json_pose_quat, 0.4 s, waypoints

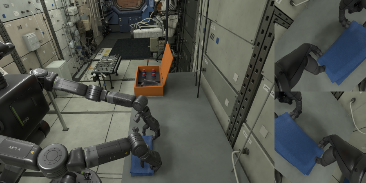R 653 -93 42, -28 0 -96, 93 26 -27, 40, tips 15 19 124, 24 74 125, 6 75 125, -10 40 66, -21 39 59. L 653 96 43, -27 1 -96, -93 25 27, 40, tips 15 -19 124, 24 -74 125, 6 -74 125, -10 -40 66, -21 -39 60. Base. Camera 690 -564 797, -10 83 -55, 99 8 -7
{"right": {"position": [0.653, -0.093, 0.042], "rotation": [0.109, -0.602, -0.787, 0.086], "gripper": 0.040, "thumb": [0.015, 0.019, 0.124], "index": [0.024, 0.074, 0.125], "middle": [0.006, 0.075, 0.125], "ring": [-0.010, 0.040, 0.066], "little": [-0.021, 0.039, 0.059]}, "left": {"position": [0.653, 0.096, 0.043], "rotation": [0.107, 0.604, -0.785, -0.087], "gripper": 0.040, "thumb": [0.015, -0.019, 0.124], "index": [0.024, -0.074, 0.125], "middle": [0.006, -0.074, 0.125], "ring": [-0.010, -0.040, 0.066], "little": [-0.021, -0.039, 0.060]}, "base": [0.000, 0.000, 0.000]}

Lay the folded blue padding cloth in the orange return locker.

{"right": {"position": [0.655, -0.092, 0.065], "rotation": [0.095, -0.603, -0.789, 0.076], "gripper": 0.058, "thumb": [0.015, 0.010, 0.124], "index": [0.024, 0.083, 0.125], "middle": [0.006, 0.084, 0.125]}, "left": {"position": [0.655, 0.096, 0.056], "rotation": [0.098, 0.605, -0.786, -0.080], "thumb": [0.015, -0.018, 0.124], "index": [0.023, -0.074, 0.125]}}
